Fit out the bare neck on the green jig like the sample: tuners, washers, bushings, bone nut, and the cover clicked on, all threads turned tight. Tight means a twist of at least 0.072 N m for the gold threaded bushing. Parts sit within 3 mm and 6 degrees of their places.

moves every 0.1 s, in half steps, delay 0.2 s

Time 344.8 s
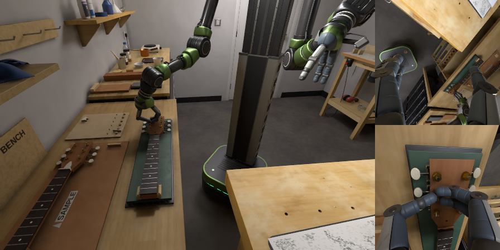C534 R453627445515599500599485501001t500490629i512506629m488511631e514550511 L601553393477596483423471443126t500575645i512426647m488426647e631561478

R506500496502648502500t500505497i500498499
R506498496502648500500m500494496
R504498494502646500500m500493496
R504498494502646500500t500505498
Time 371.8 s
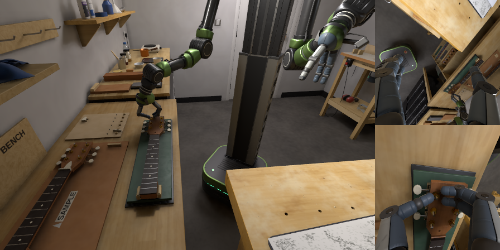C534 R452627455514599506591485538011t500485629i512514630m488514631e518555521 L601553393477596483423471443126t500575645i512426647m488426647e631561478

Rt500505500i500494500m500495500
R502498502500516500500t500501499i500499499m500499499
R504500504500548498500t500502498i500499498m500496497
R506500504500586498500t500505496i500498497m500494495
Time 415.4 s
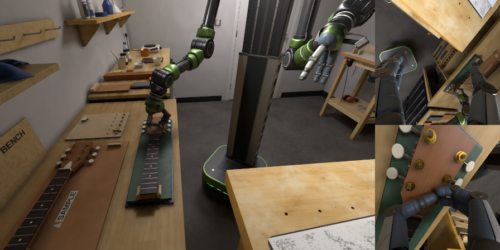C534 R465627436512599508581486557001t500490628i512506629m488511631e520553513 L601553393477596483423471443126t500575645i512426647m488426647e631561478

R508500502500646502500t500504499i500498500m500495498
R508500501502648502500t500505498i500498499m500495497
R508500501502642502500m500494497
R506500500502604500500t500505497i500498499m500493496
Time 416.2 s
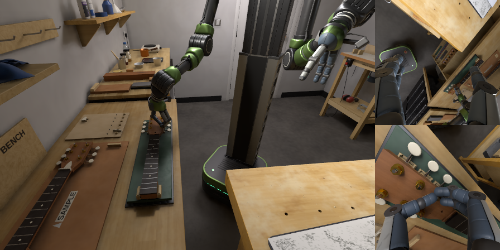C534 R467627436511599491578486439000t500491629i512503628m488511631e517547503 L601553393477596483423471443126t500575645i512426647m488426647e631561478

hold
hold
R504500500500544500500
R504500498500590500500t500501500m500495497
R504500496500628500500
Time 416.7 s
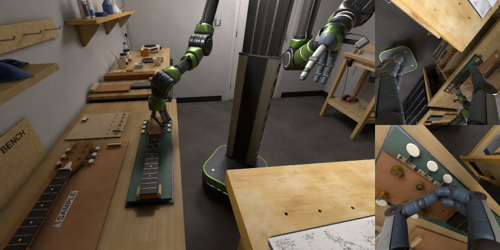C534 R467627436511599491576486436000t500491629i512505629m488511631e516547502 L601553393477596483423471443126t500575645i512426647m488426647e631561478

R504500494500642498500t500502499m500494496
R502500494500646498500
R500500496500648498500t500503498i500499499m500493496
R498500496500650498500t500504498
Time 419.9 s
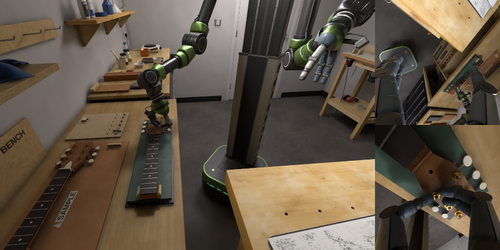C534 R465627434486599505407485534011t500485630i512512630m488515631e507543501 L601553393477596483423471443126t500575645i512426647m488426647e631561478

R512496503500340498500
R512498505502340498500
R509498509502340500500
R507498508502340500500i500501500
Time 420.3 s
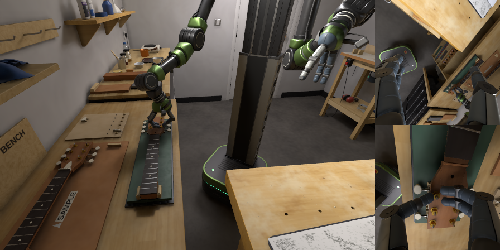C534 R466627434487599494410485460011t500485630i512513630m488514630e505539496 L601553393477596483423471443126t500575645i512426647m488426647e631561479

R507498512502340500500
R503496510502338500500
R501498512502338500500
R499498512502338500500
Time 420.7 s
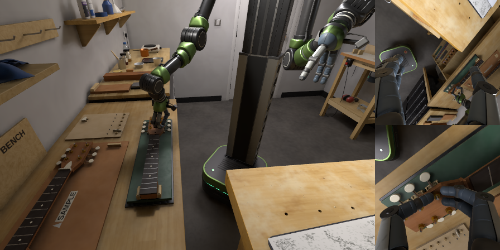C534 R467627434498599485483485403011t500485630i512514630m488514630e510540495 L601553393477596483423471443126t500575645i512426647m488426647e631561479

R497498514502338502500
R495498512500340502500
R495498510500340502500
R494498508500340502500
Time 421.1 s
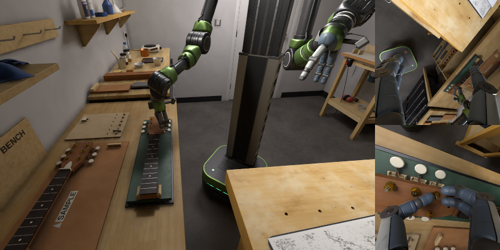C534 R468627435509599488556485419012t500485630i512514630m488514630e514545500 L601553393477596483423471443126t500575645i512426647m488426647e631561478

R492498507500340502500
R492498505500342504500
R490498501498348504500
R490500499498370504500
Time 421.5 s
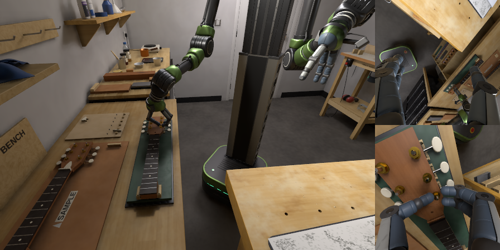C534 R467627436516599501599484502012t500485630i512514630m488514630e519551510 L601553393477596483423471443126t500575645i512426647m488426647e631561478

R492502499498398504500t500504500i500496500m500496500
R494502500498436502500t500505500i500495500m500495500
Rt500505500m500495500
Rt500505500i500495500m500495500
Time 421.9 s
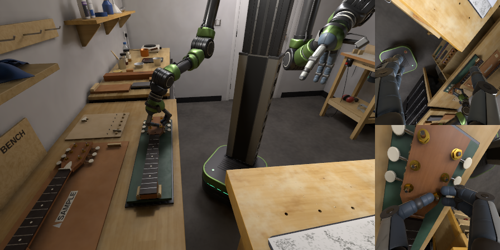C534 R466627436511599509578485561010t500486630i512513630m488513630e520552513 L601553393477596483423471443126t500575645i512426647m488426647e631561478

R502500504500502500500t500500499i500495501m500500499
R502500504500530500500t500499499i500495500m500500499
R504500506500562500500t500503498i500500499m500497498
R506500506500598500500t500505498i500500498m500496498
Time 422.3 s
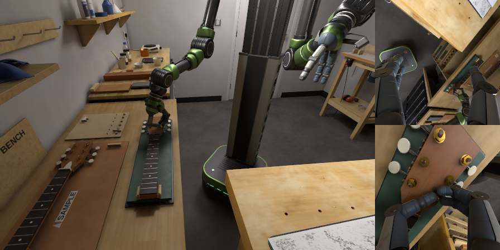C534 R465627436510599510570486570002t500490630i512507631m488511631e520553514 L601553393477596483423471443126t500575645i512426647m488426647e631561478

R508500504500624500500i500501499
R508500504500640500500
R508500502500646500500t500505498m500495498
R508500501502648502500i500499500
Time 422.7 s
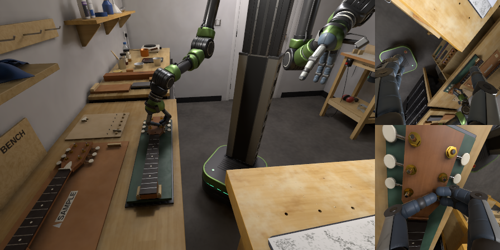C534 R466627437514599504595485527001t500490629i512506629m488511631e520552511 L601553393477596483423471443126t500575645i512426647m488426647e631561478

R508500499502650502500t500505497i500499499m500494497
R508500499502650500500t500506497
R506500496502650500500i500499499m500493496
R504498496502650500500t500506497i500499499m500492496
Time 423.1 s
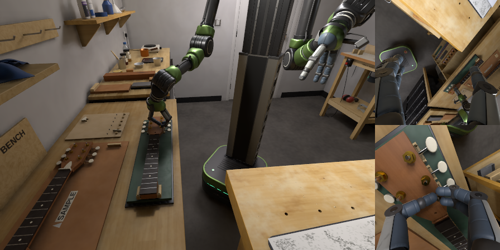C534 R467627436513599492585485450000t500491629i512505629m488511631e517548504 L601553394477596483423471443126t500575645i512426647m488426647e631561478

R504498494502650498500
R502498494502650498500
R500498494502650498500
R498498496502650496500
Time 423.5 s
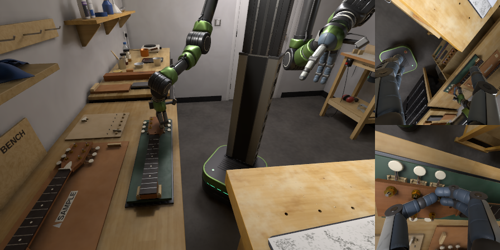C534 R468627435504599485531485406000t500492629i512505628m488512632e513543498 L601553393477596483423471443126t500575645i512426647m488426647e631561478

R498498496502650496500
R496498498500650496500
R494498498500650498500
R494498500500650498500
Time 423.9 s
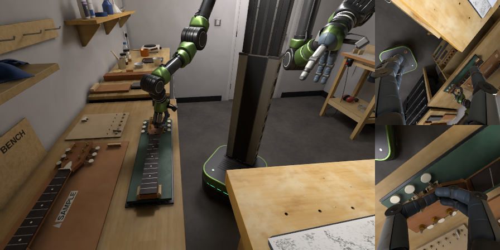C534 R468627434492599487453485413000t500492629i512505628m488512632e507537493 L601553393477596483423471443126t500575645i512426647m488426647e631561478

R492498501498650498500m500491495
R492500503498650498500
R492500503496650498500
R492500505498650498500
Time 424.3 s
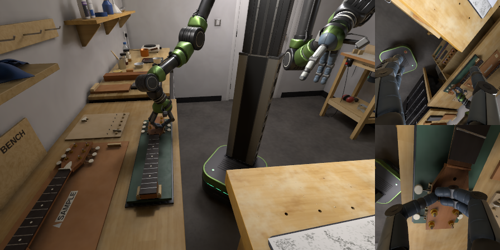C534 R466627433485599498403485484000t500492629i512505628m488512632e506540498 L601553393477596483423471443126t500575645i512426647m488426647e631561478

R494500506496642498500
R496500506496606498500
hold
hold
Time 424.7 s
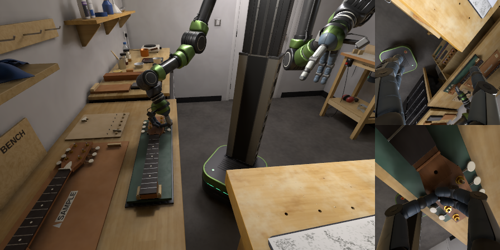C534 R465627433487599508415485551000t500492629i512505628m488511632e508544503 L601553393477596483423471443126t500575645i512426647m488426647e631561478

R502500504498508500500
hold
hold
Rt500505498m500490494
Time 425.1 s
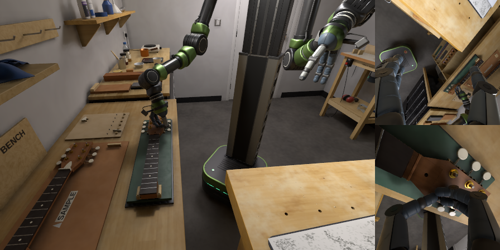C534 R465627434491599510432486572000t500492629i512505628m488511632e510547506 L601553393477596483423471443126t500575645i512426647m488426647e631561478

R500500506500524500500
R499500508500566500500
R497500510500608500500
R499500512500632500500
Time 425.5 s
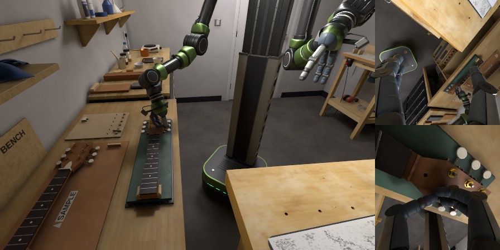C534 R465627434492599511440486579000t500491629i512505628m488511632e511547507 L601553393477596483423471443126t500575645i512426647m488426647e631561479

R499500512498628500500
R501500510498610500500
R501502508498580502500t500503499m500495497
Rt500501500m500501500
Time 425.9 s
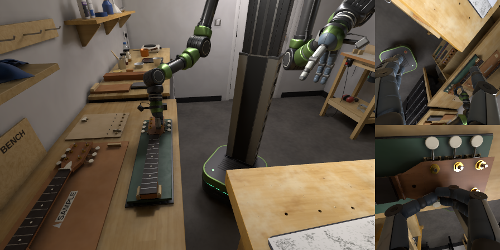C534 R465627435500599515496485599000t500491630i512505628m488511632e515550511 L601553393477596483423471443126t500575645i512426647m488426647e631561479

R502500504498502502500t500499500i500502500m500502500
R502496502500458500500t500497500i500503500m500504500
R502496500500414500500t500496500i500505500m500505500
R502496496500378500500t500496500m500503500
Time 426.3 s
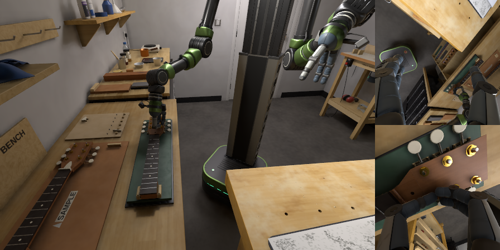C534 R465627435503599514518486597001t500490630i512505628m488512632e517552513 L601553393477596483423471443126t500575645i512426647m488426647e631561479

R502496492498356500500t500497500
R504496492498344500500
R506496492498340500500
R508498495498338498500
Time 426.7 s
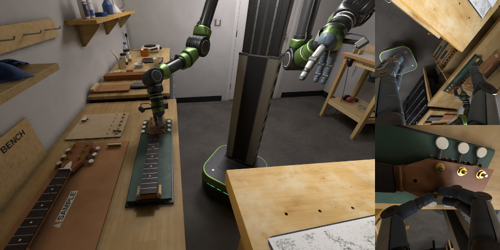C534 R465627435492599513448485584010t500485630i512510628m488515632e512548509 L601553393477596483423471443126t500575645i512426647m488426647e631561478

R508496495498338498500i500502501
R510496499498340498500i500503502m500499500
R510496501500340498500i500503502m500499499
R512498503500340498500
